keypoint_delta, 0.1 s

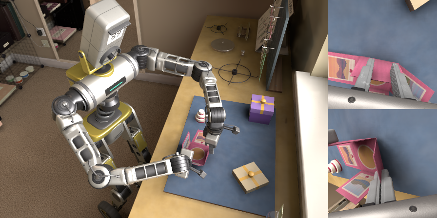R 62 1005 688, 22 79 58, -28 62 -74, 0. L 171 979 742, 1 100 -1, -42 0 -91, 30. Base. Camera 1073, -3 70 71, 100 5 0

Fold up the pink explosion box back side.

R509504495496502498497496506 L468517514499501502499501502
